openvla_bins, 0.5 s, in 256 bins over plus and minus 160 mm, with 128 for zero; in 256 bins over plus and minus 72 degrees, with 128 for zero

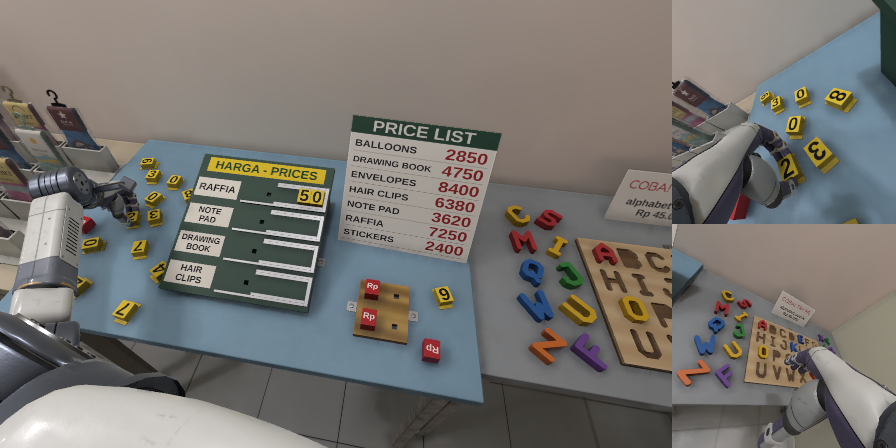R 530 175 418, 0 65 76, 57 -62 53, 96, tips 15 -12 123, 21 106 124, 4 106 125, -13 107 122, -28 104 102. L -514 -19 830, 0 65 76, 20 74 -64, 28, tips 15 -26 124, 23 -69 125, 6 -69 124, -10 -40 63, -21 -40 56. Base. Head 25 49. Camera 638, 0 -65 -76

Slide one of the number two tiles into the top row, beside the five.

128 128 128 128 128 128 255 128 128 128 128 128 128 128 128 128 128 128 128 128 128 128 164 90 81 133 132 133 37 127 139 133 128 123 130 128 123 130 128 127 125 127 127 125 128 128 128 128 128
